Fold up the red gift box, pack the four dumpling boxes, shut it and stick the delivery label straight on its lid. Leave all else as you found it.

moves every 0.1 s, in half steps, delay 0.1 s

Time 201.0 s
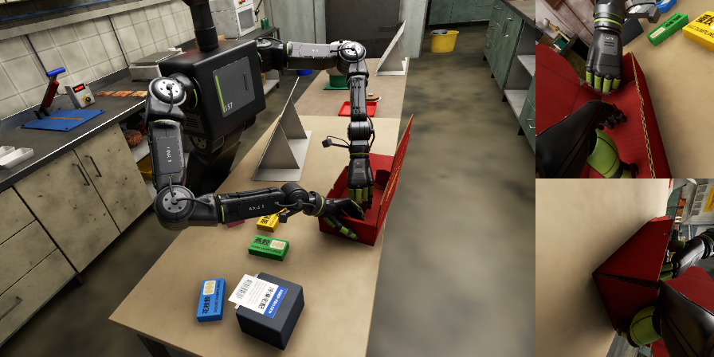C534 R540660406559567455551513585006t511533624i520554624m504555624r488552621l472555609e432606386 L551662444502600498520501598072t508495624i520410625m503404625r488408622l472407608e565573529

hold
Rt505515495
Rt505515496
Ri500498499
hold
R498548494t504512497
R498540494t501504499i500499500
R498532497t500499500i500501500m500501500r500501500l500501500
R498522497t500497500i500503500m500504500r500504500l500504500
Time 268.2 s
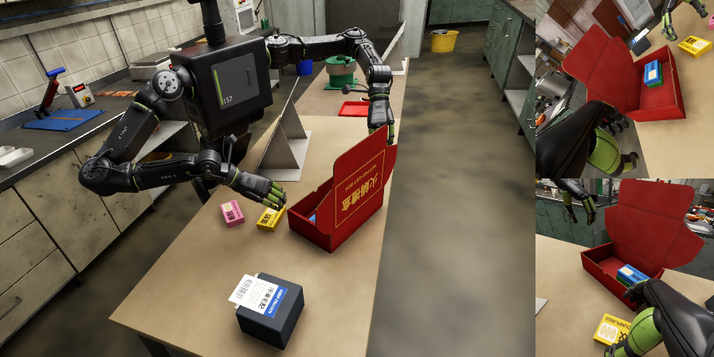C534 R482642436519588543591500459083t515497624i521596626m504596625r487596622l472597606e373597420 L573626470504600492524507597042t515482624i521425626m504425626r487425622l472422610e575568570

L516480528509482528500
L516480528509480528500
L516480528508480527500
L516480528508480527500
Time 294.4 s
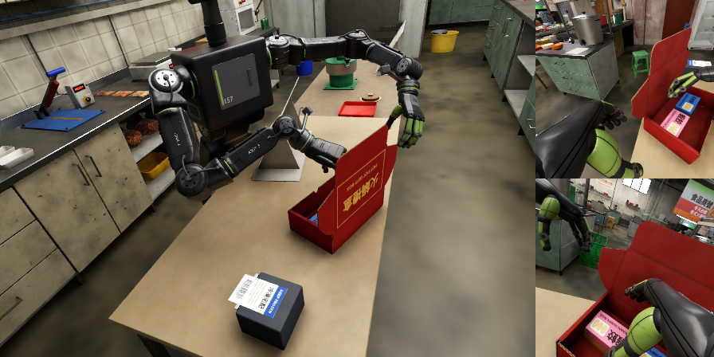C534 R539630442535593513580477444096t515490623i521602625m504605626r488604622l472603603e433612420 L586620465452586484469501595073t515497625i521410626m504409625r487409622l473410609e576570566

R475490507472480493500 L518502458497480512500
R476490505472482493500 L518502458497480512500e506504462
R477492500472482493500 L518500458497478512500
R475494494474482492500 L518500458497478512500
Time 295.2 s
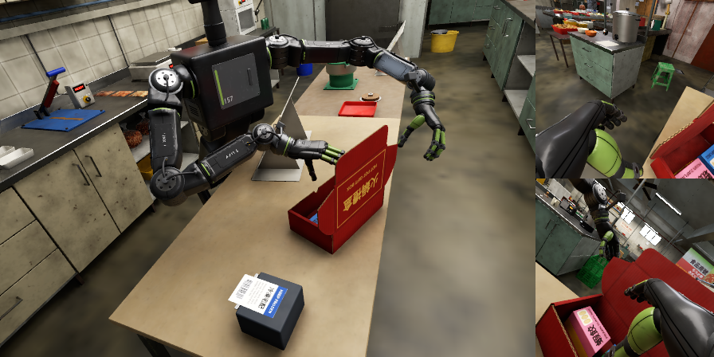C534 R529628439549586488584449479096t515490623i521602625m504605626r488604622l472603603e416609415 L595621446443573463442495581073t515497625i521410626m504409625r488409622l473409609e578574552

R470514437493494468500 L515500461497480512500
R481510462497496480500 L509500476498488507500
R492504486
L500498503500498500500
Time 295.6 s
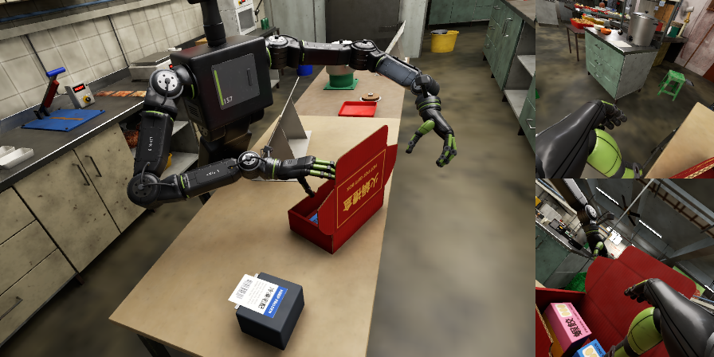C534 R524630427567573487572432485096t515490623i521602625m504605626r488604622l472603603e400613420 L599621438442568454432491573073t515497625i521410626m504409625r488409622l473409609e578575545

hold
hold
hold
hold
hold
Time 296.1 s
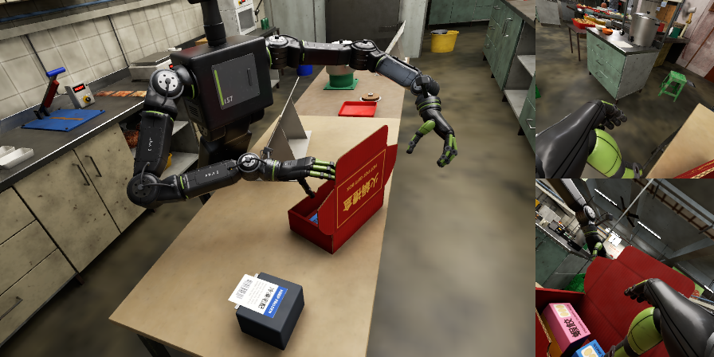C534 R524631427567573487572432485096t515490623i521602625m504605626r488604622l472603603e400613420 L599621438443568454431491572073t515497625i521410626m504409625r488409622l473409609e578575545

L496496501
hold
hold
hold
R512522486 L483512491
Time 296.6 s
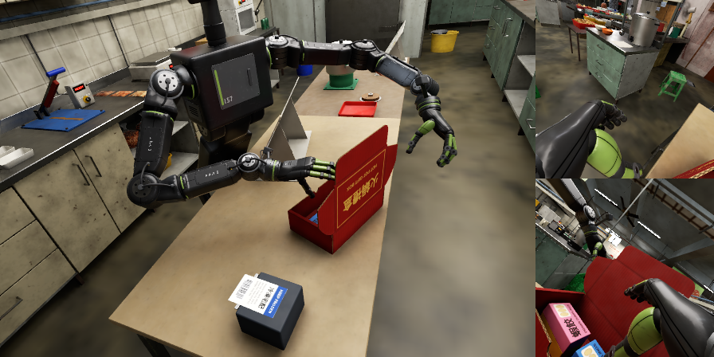C534 R524630427567573487572432485096t515490623i521602625m504605626r488604622l472603603e400613420 L599621438443568454431491572073t515497625i521410626m504409625r488409622l473409609e578575546

R524544472 L471528482
R524548472 L466536478
R517536479 L468530481
R510526487 L477516490e500498487
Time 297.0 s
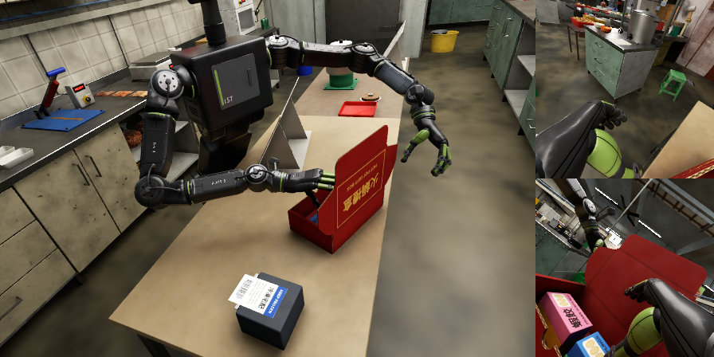C534 R529639422567573487572432485096t515490623i521602625m504605626r488604622l472603603e403617422 L594628434443568454431491572073t515497625i521410626m504409625r488409622l473409609e577577543

R504518492 L488504501e500496497
R499510498 L481496517499502498500e502496516
L465498530500506500500
L456496528500510500500
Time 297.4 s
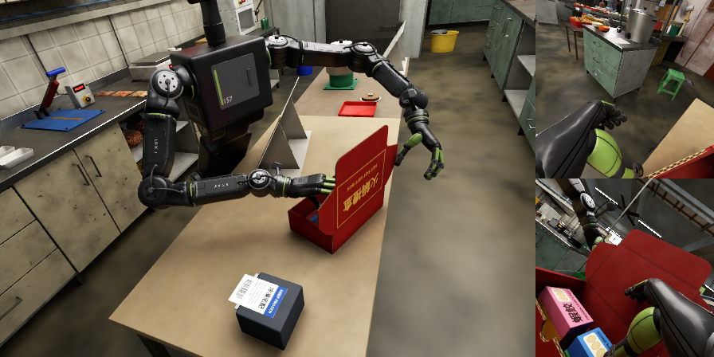C534 R530641421567573487572432485096t515491624i521602625m504605626r488604622l472603603e405618423 L589629436443568454432492573072t515497625i521410626m504409625r488409622l473409609e577577544

Rt500497499 L451496522500512500500
R500508497r499501500 L447498513500514500500
Rt501496499 L444498502501514502500t501505499
Rr498502500 L443498491t502507499
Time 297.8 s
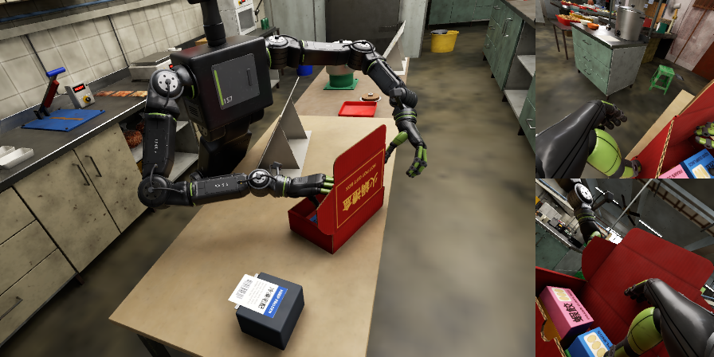C534 R530641421567573487572432485096t515492624i521602625m504605626r488603622l472603603e405618423 L581629440439568459438492578068t514492625i521410626m504409625r488409622l473409609e577576550

L444500482t502508499
Rt501496498r498503499 L452500474502492499500t503507500
L461500469502482499500e506452465
R499508498499500498500t501495498 L474496469499478498500t503502500e505454466
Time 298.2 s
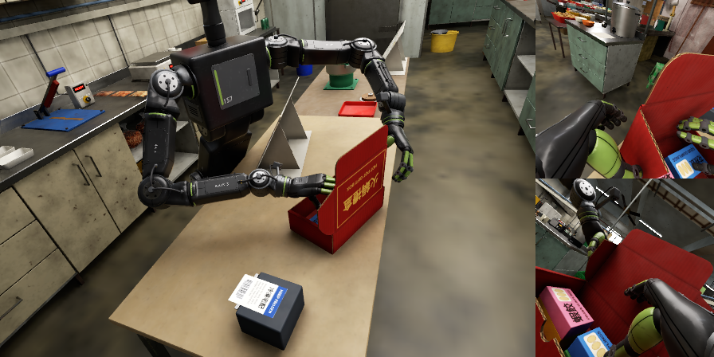C534 R530641421566574487572432485096t515491624i521602625m504605626r488604622l472603603e405618423 L570629437439568460439491579074t514499624i521410626m504409625r488409622l473409609e578574547

Rt503496499 L485496471500480500500t503500500e501478472
Rt503497500 L489496473500480500500
Rt501498500 L494496479499484498500t503498501
Rt501498499r500501500 Lt503498501
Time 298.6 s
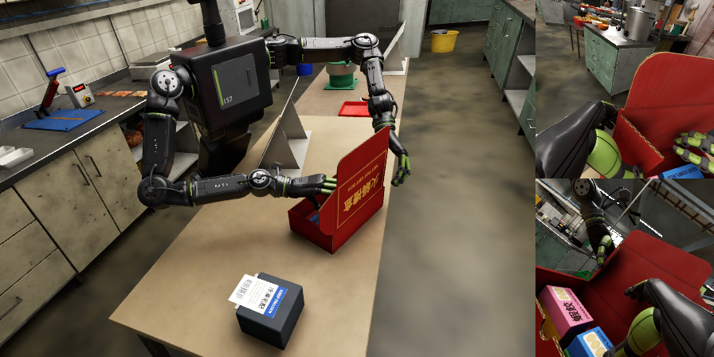C534 R530641421566574487572433486096t516491624i521602625m504605626r487606621l472603603e405617422 L566629430446568451427491568076t514501624i521410626m504409625r488409622l473409608e578569542

Rt500499499 L500496497t503497501
Rt501500500r501499501 Lt503496500
Rt503502501 L500498507500504500500t503496500
Rt502502501 L503500518501512502500
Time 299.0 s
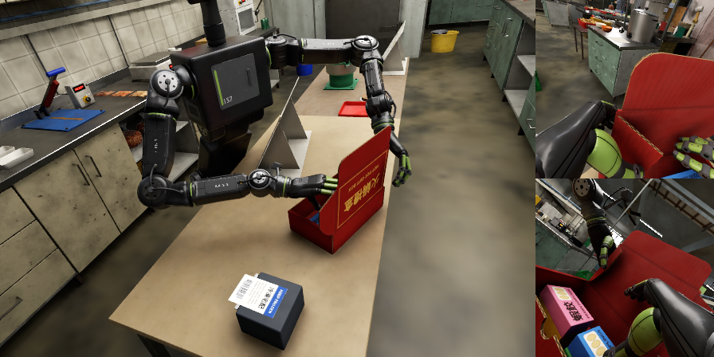C534 R530642421566574487572433486096t516492623i521602625m504605626r487606621l472603603e405617423 L566629429447568450426492567075t515500624i521410626m504409625r488409622l473409608e578571541

Rt500501500 L507498522501516502500t502497500
L510496523500516500500t500497500
Rt499498499 L514496525499516498500
Rt499498499 L530494533500518500500t499498501
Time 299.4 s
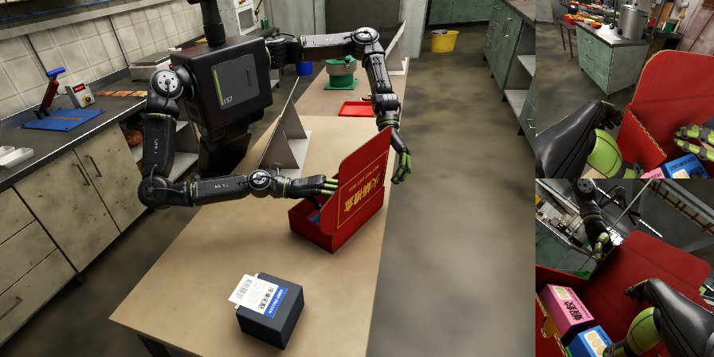C534 R530642421566574487572432486092t517496624i521602625m504605626r488605622l472603603e405618423 L568629434441568457434491575072t517497624i521410626m504409625r488409622l473409608e578565542

L550488540500520500500
L562470541498514501500t499500500
L565452539t499501500
L543460527
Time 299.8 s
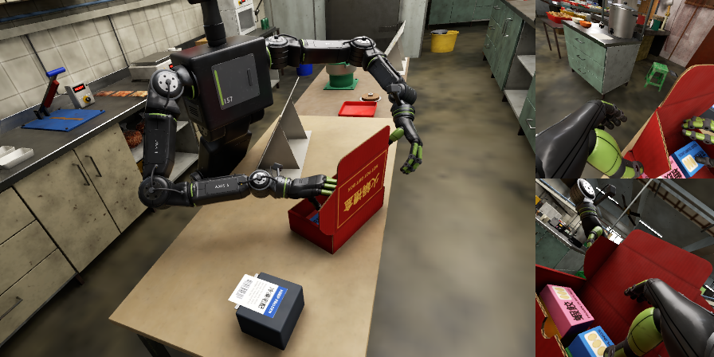C534 R530642421567573487572432486092t516496624i521602625m504605626r488605622l472603603e405618423 L579625443437568463443491581071t516496625i521410626m504409625r488409622l473409608e578573551

Rr500500499 L516482511t499501500
hold
hold
Rt499498500
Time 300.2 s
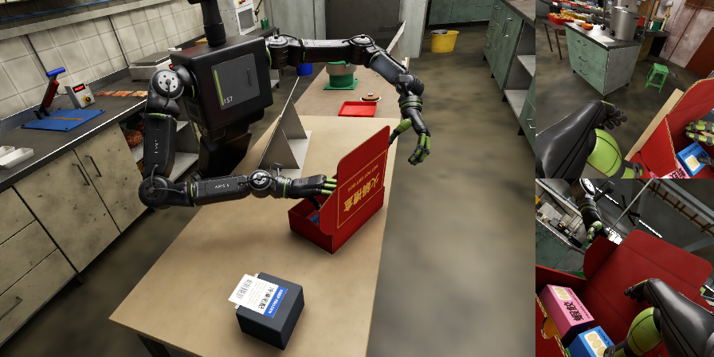C534 R530642421567573487572432486092t516496624i521602625m504605626r488605621l472603603e405618423 L583621445437568463443491582072t515497625i521410626m504409625r488409622l473408608e578572554

hold
hold
hold
hold
hold
hold
hold
hold
hold
hold
hold
hold
hold
hold
hold
hold
hold
Rt500497499
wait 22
Rt500498500
hold
hold
Rt501498499
hold
hold
hold
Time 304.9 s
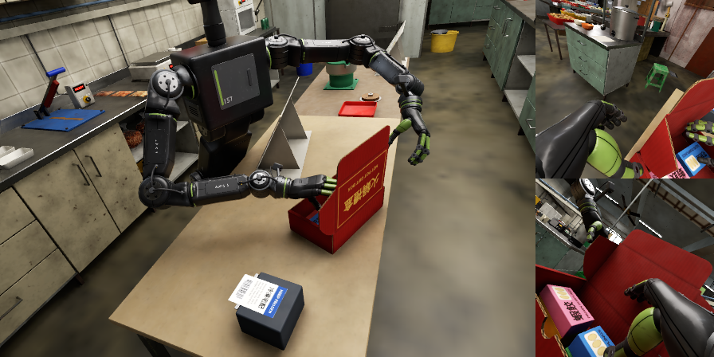C534 R530642421567573487572432486092t516496624i521602625m504605626r488605621l472603603e405618424 L583621445437568463443491582072t515497625i521410626m504409625r488409622l473408608e578572553

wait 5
R491484502500502503500t500503503i500499500m500497500r500495500l500499500 L495460506496500491500t500505500i500495500m500495501r500495500l499495498e501474517
R482466503502502509500t499508502i500490500m500489500r500487500l500493504 L493422513493502480500t500515499i500485499m500485501r500485500l499488494e500458533
R466458508506504518500t498507501m500489500 L492406516491502474500m500486500e500454536
R450466510506506528500t499501499i500493499m500490500r500494500e487420440 L488410517489504476500
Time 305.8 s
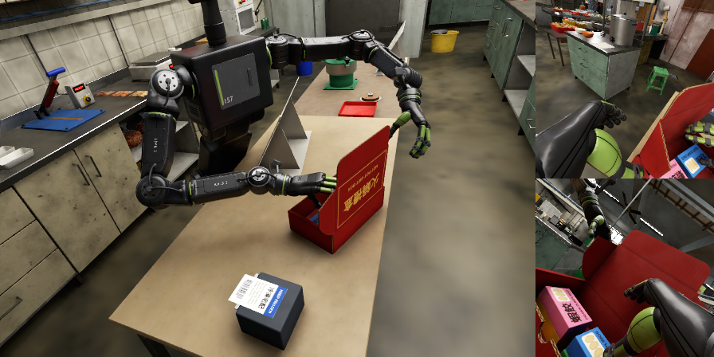C534 R529639421564575486574434485087t516498625i521599626m504601626r488599621l472601604e404615420 L583613446441571461443498582084t515502625i521403626m504404626r487403622l472405607e578568557

R444470505507506532500t499500499i500499499r500497500 L478416517489504476500
R447470493511506532500t500501500m500500499l500497501 L464428515489504473500
R447476467520506520500t500512500i500495500m500498499l500497501 L445454514489504473500
R447478440529506505500t500503500i500498500m500499500 L429474512489504473500
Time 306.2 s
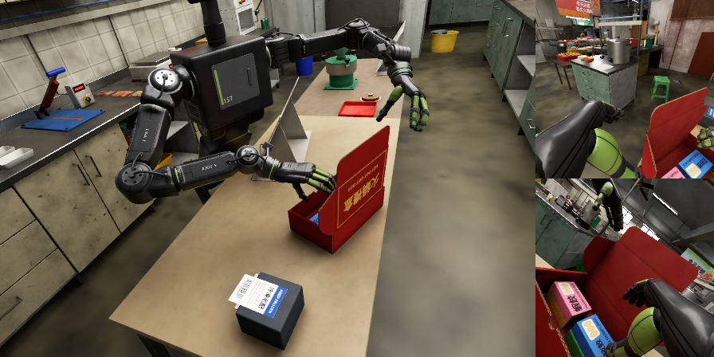C534 R518633421546588489585453477075t515501625i521592625m504591625r488591621l472595607e401598409 L579596450455578456446515583096t515512623i521397625m504394625r487394622l473400605e576560565

R449480423533508497500t500509500i500494500m500496500 L414496510489504473500
R453480415535508496500t500495500i500502500m500500501l500498501 L410512508489504476500
R458480419532508496500m500501500 L415520507489504478500
R462482424530508497500l500499500 L422518507490504480500
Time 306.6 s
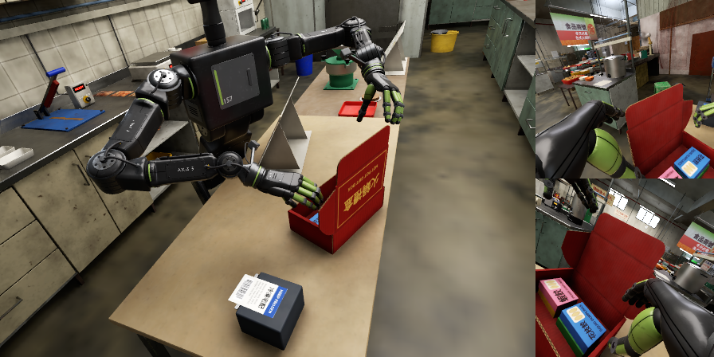C534 R508630409544590505585460464065t515509625i521587625m504589625r488591621l473593608e389585407 L565594451468582452452530583096t515512623i521397625m504394625r487394622l473400604e575560570

R469486436526508498500l500501500e487432490 L435514507492502483500
R475486451520506497500e498444491 L451510505493502488500
R480490460516506498500e493468498 L458510504494502489500
R481490462516506498500e494498502 L458510504496502491500
